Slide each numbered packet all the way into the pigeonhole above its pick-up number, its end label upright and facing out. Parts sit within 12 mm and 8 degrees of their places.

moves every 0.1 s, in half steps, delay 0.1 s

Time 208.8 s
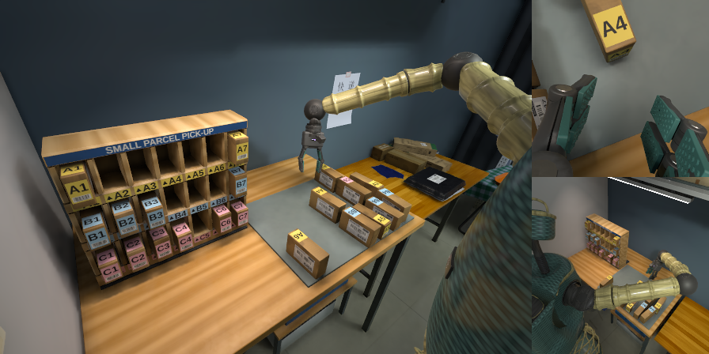C531 R559626491502596471401499489059e663527471

R554496600504454499500e501514502
R549496594504456499500
R543498587506458499500
R534496574506464499500
R524496553504474499500
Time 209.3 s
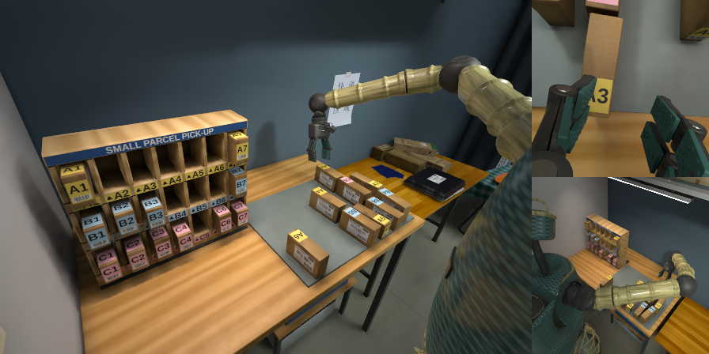C531 R570625512511596475410499455059e663530471

R514496536504484499500
R506498518
hold
hold
hold
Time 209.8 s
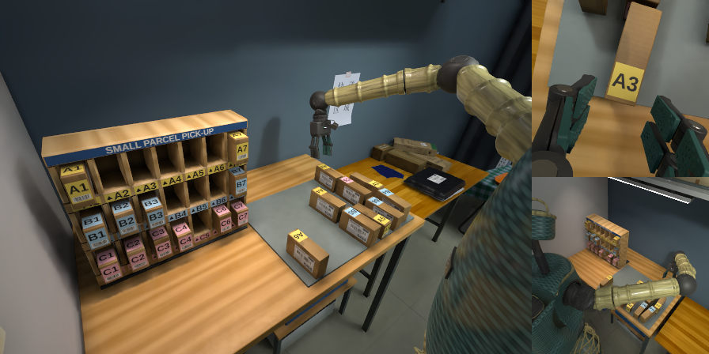C531 R572625517513597477414500449059e662530472

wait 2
R499498498
hold
R497498497
R499498498
hold
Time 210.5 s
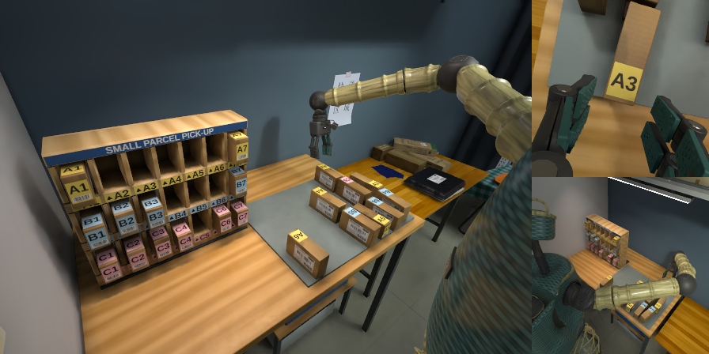C531 R572625517513597478414500449059e662529472

hold
R500508498
R500522498500498500500
R499538498e493518504
R499548498e493522504
R500554498
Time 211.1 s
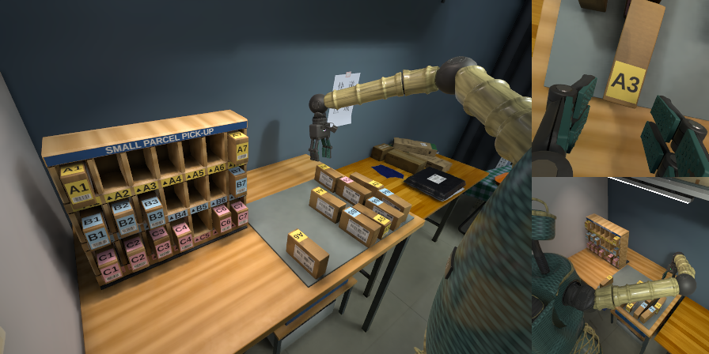C531 R572631517513597478414500449059e660533472

R500552498
R499546498
R500538498
R500522500
hold
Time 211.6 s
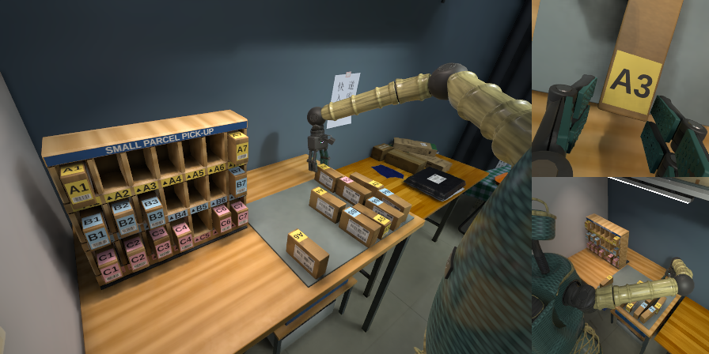C531 R572644517514596478414500449059e657536473

hold
R499498498500500500479
R500498498
hold
hold
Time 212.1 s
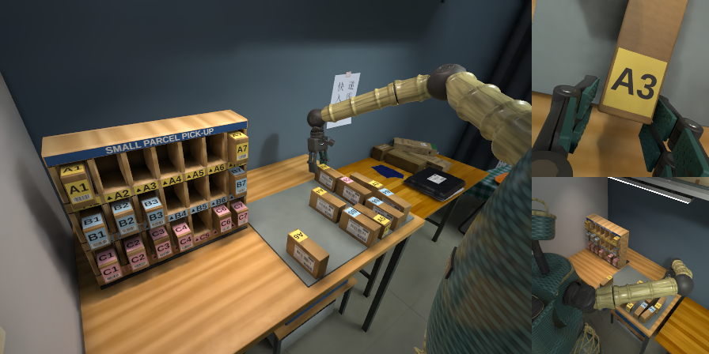C531 R572644517513596477414500449042e657536473

hold
R499498498
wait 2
R500476498
R500450498
R499424498e522476493
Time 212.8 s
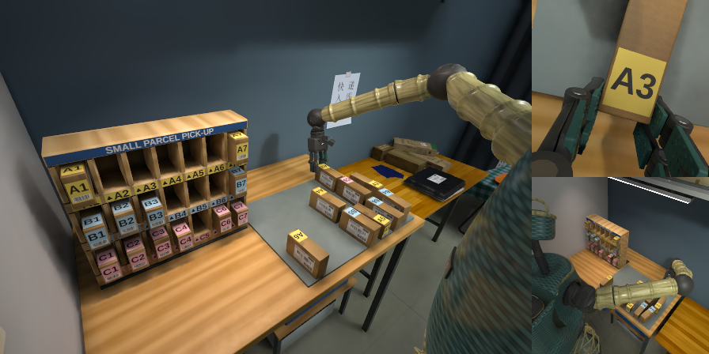C531 R572641517513597478414500449042e658534473

R499410498e522476493
R496418491500504500500e522476493
R493434480502510500500e522478493
R482450455506524501500e531482491
R473460425508536502500e535484490
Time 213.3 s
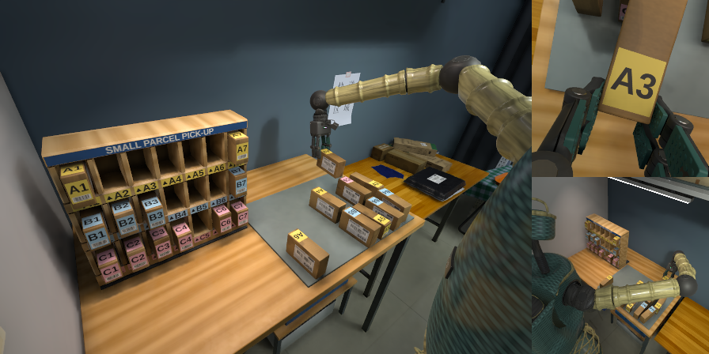C531 R571621514511597479411500454042e666528471

R467468408510544502500e535486490
R462472400509548504500
R462478400508548502500
R462480400506548501500
R461482398506550499500e499482496
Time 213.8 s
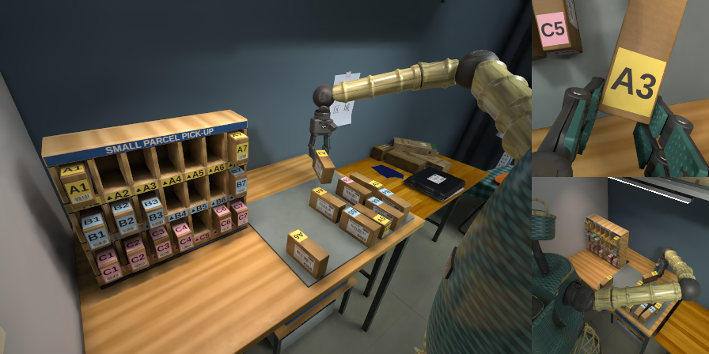C531 R560614486500599486400500499042e673523468

R461482398504550499500
R459484399502548499500
R457486399500548500500
R457490399500548500500e465472500
R456490401498550501500
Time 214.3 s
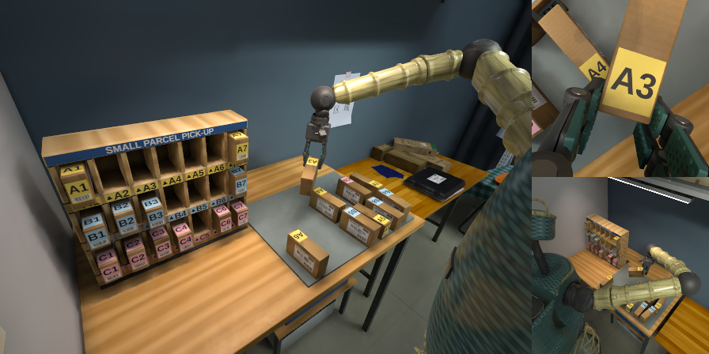C531 R550610462496599491408500540042e666515467

R454494400493550502500
R450494401492550506500e453472497
R447494403492548508500e453478497
R447494403489548512500e452476495
R443494406488548514500e450472494
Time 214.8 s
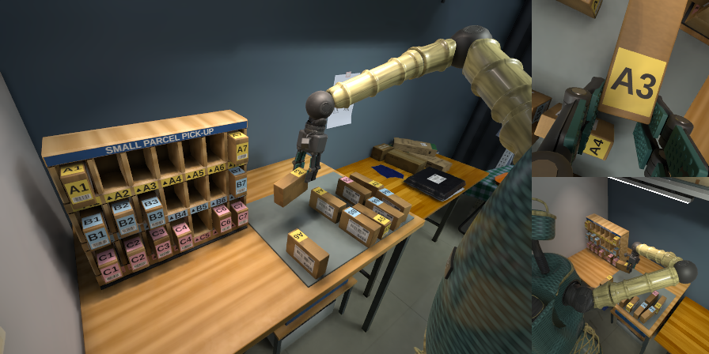C531 R537609435487599490436499577042e653507466

R440494409488548516500e446472493
R439492411489548518500e441468488
R436490415493546521500e436462484
R437486419495544521500e429460479
R438486423495542519500e426472482
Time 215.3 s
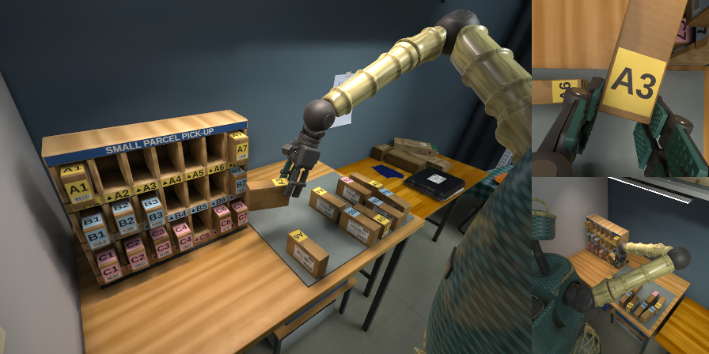C531 R521607412467594492475499597042e635497462

R437482427497540520500e421488485
R435480429497540520500e414492483
R433476428500542518500e399486474
R430472425503542515500e386482462
R426468424503542513500
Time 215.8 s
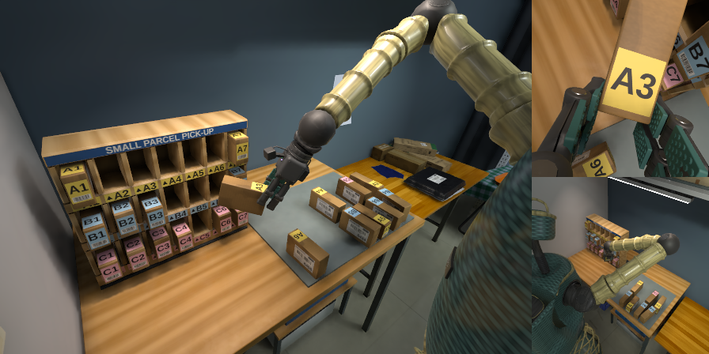C531 R503600390451587509518500598042e609492455

R427466427502540509500
R429462427501540506500
R431460430501538502500e392470420
R430458432499536498500e402474419
R428456433495536495500e411476417
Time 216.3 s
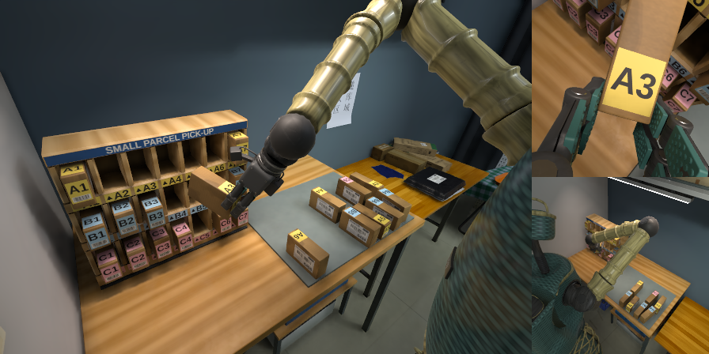C531 R485592372454585526550500587042e579484434

R428454433494534492500e420484421
R430452434490532489500e429494427
R431450436487530487500e437502437
R433450438483528486500e441512447
R441456447481522485500e450518459
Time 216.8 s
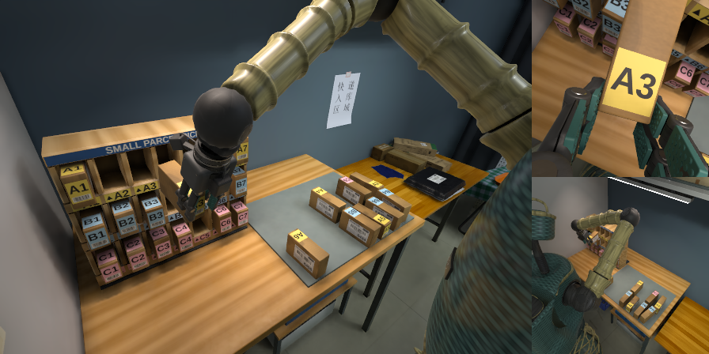C531 R466579354473592530574500567042e559483416

R454466460484516488500e461518472
R471478476489510493500e476512482
R488490489494504499500
hold
hold
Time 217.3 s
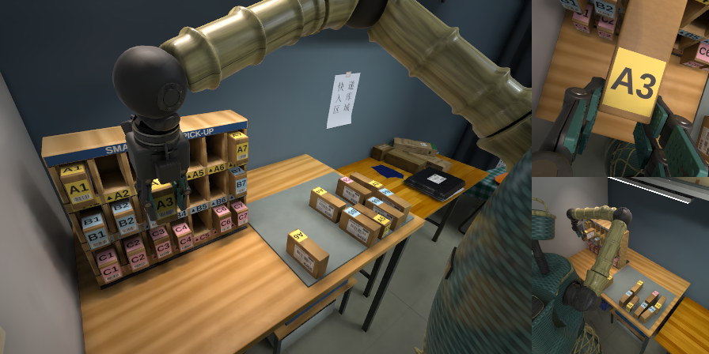C531 R457572346484596521581501558042e554486412

hold
hold
hold
R502500500
hold
hold
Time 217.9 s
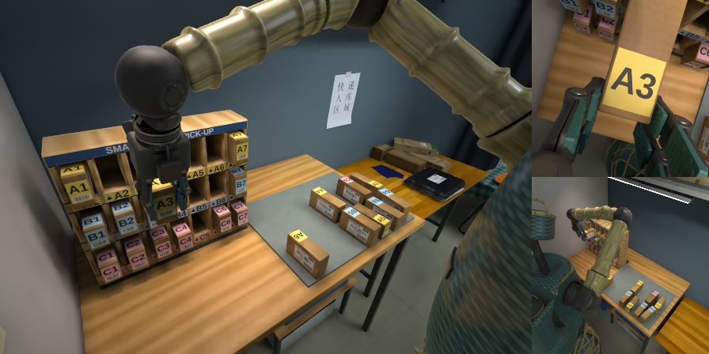C531 R458573347484596521581501558042e554486412

R500500500
hold
R500500502
R490500514500502498500
R478500530
R467500541e497516512
R463500549501500502500e498518516
R465498551e499516514
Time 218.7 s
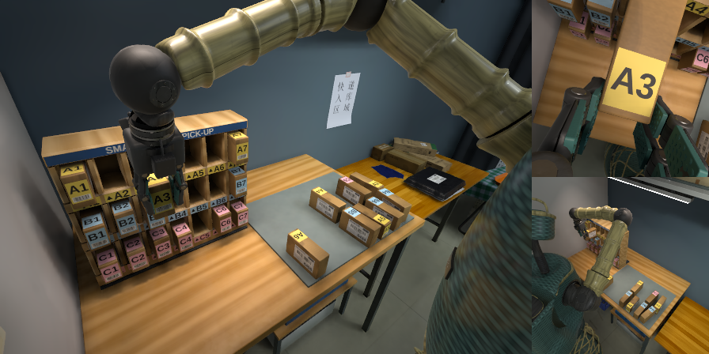C531 R452573354485596522582500558042e553489414

R465498551e499516512
R463500551e498516510
R462500555e496516509
R463500553e496516509
R465502551e494518507
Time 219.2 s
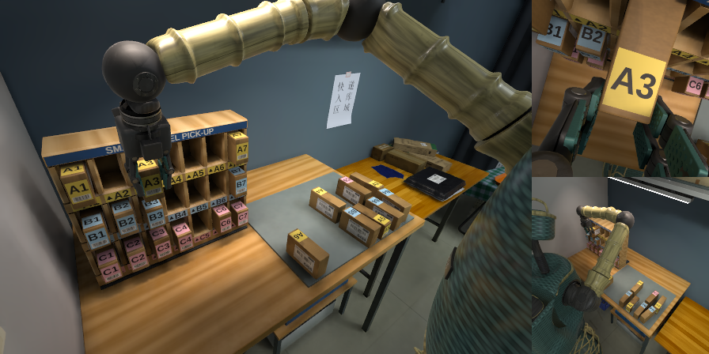C531 R442573368484596522582500558042e552494417

R468504546e495516505
R475504537e495514505
R485504521
hold
hold
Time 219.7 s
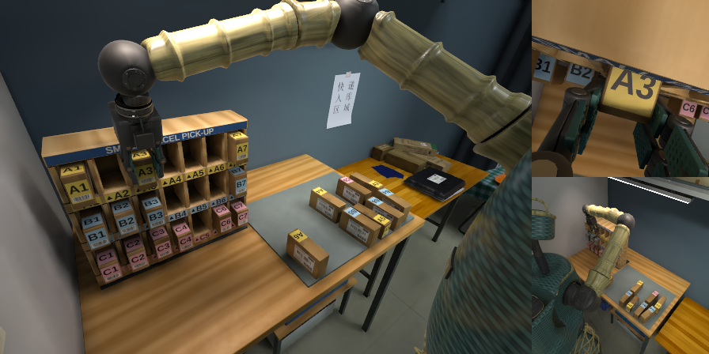C531 R436573378484596522582500558042e551497418

R500504500500500500510
R500504500500500500506
hold
hold
R503498497
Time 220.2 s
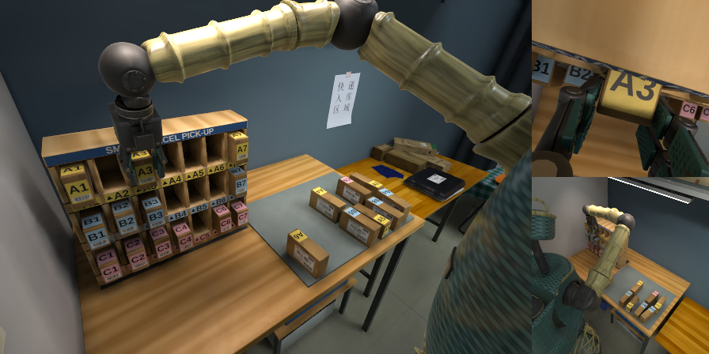C531 R436574378484596522582500558048e551497418

R513498481
R525500463
R538498445e506484493
R546498437e507484496
R555504460499500498500
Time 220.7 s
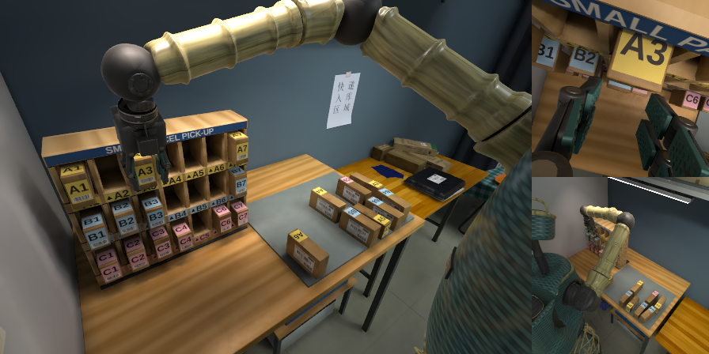C531 R443574367483596523582501558048e553493417

R564510491497498497511
R579518523495498497500e551492552
R591522543495500497500e564498567
R596524552495500495500e573502571
R596524554495500495500e578504570
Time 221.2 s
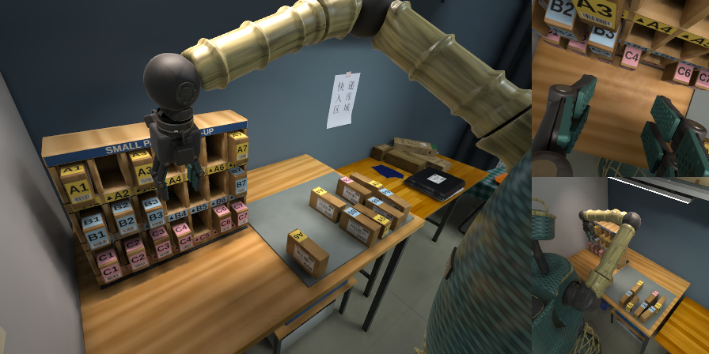C531 R462578371485597520581501558059e567490430

R594526556495500495500e578508568
R595526560495498495500e582510567
R593526559495498495500e583514563
R591526559495500495500e587514558
R592526561495500495500e592516555
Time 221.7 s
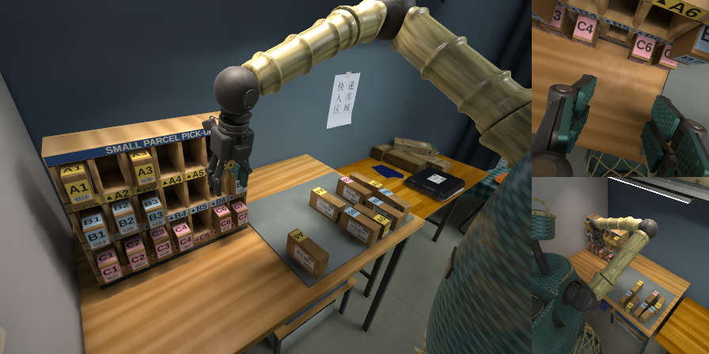C531 R487585387488598515581501559059e589493447

R592524561e594520554
R591524559497500495500e596524552
R591526559495500495500e598526546
R590526561e601526541
R591524559497498495500e604530538
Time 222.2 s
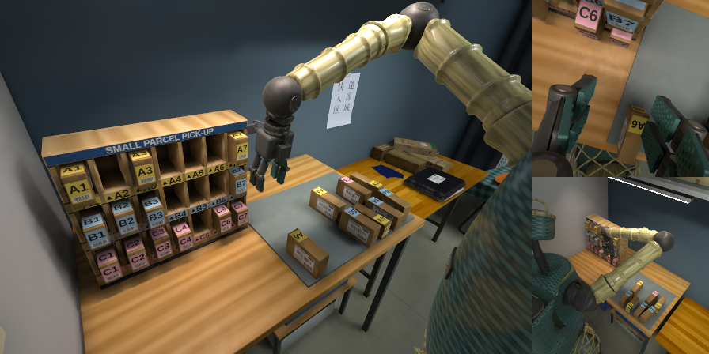C531 R512592403491599511580501560059e616500461

R591524557e607534532
R591526559497500497500e611536527
R589526559497500497500e614540523
R591524559497500495500e613542517
R591526559e615546511
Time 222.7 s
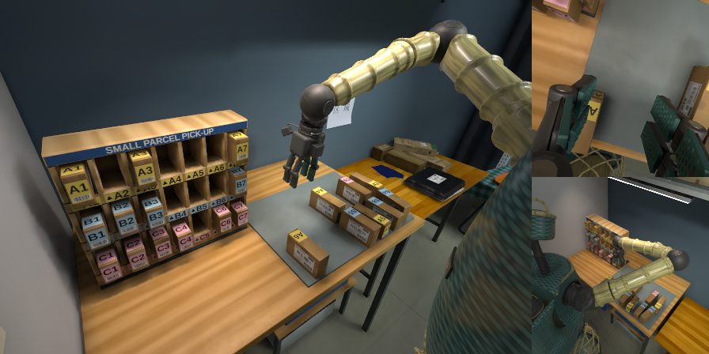C531 R539600421493599508580501560059e647511468

R589524557499500498500e616546504
R589526557e618554498
R589524557499498498500e617560491
R589524559e615566485
R589526559501500496500e612568480
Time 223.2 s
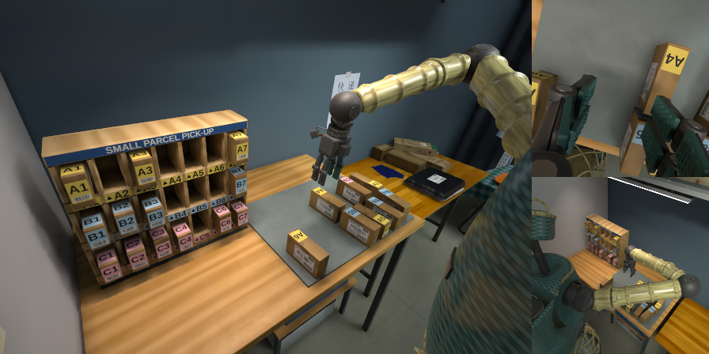C531 R564607437494600506579501561059e681526467

R589528559
R588528560499500498500
R586526562
R585528564
R583528563
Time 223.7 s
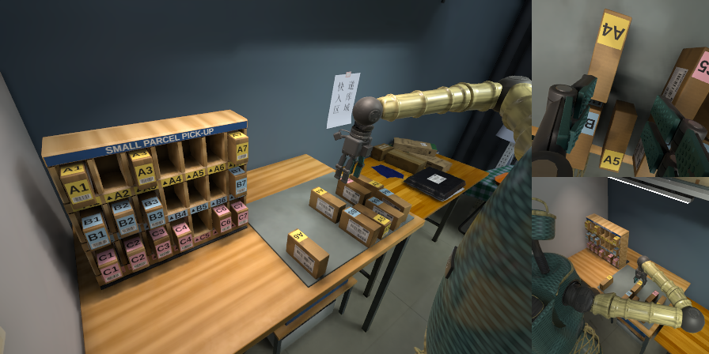C531 R586614452495600504579501561059e710548456

R583530565500500498500
R583528563
R584528561
R576524551502498499500
R566520543
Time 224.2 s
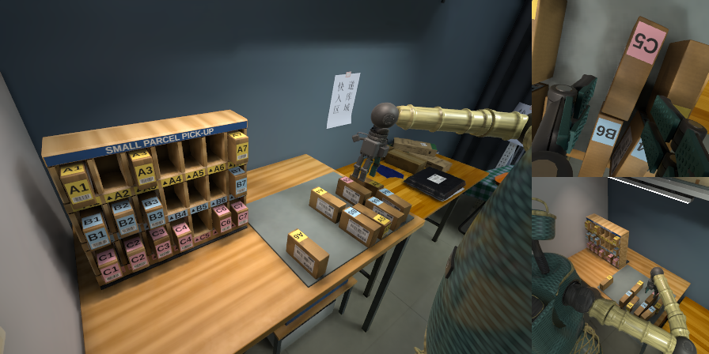C531 R608622469495600504579502562059e730569440

R556514534
R545512525
R535508519
R528504513502500499500
R515502508
